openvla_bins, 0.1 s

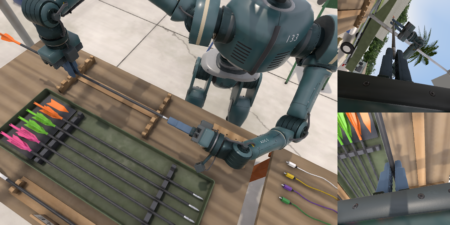R -319 -136 623, -8 50 86, 46 -75 48, 7. L 11 28 557, -88 -44 16, -10 -16 -98, 7. Base. Camera 1517, 9 -49 -87

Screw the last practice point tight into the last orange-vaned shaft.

128 128 128 128 128 128 0 128 128 128 93 111 134 51 128 128 128
